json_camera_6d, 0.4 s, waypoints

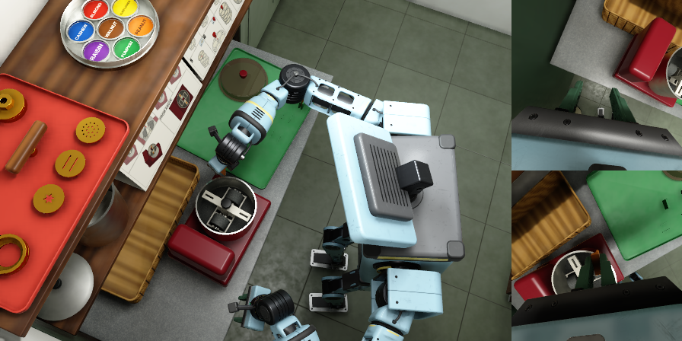R -113 -24 1629, -21 19 96, 69 -67 28, 13. L -43 399 1432, -45 26 85, 20 -90 38, 50. Base. Camera 1797, 3 -38 -93
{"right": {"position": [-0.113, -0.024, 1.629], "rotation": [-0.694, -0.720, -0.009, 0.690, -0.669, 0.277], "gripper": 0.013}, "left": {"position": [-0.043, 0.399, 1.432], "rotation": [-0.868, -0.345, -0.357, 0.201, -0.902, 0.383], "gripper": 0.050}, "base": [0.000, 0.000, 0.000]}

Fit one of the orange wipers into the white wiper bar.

{"right": {"position": [-0.155, 0.042, 1.611], "rotation": [-0.824, -0.561, -0.077, 0.511, -0.796, 0.325], "gripper": 0.000}, "left": {"position": [-0.043, 0.399, 1.432], "rotation": [-0.868, -0.345, -0.357, 0.202, -0.902, 0.382], "gripper": 0.050}, "base": [0.000, 0.000, 0.000]}
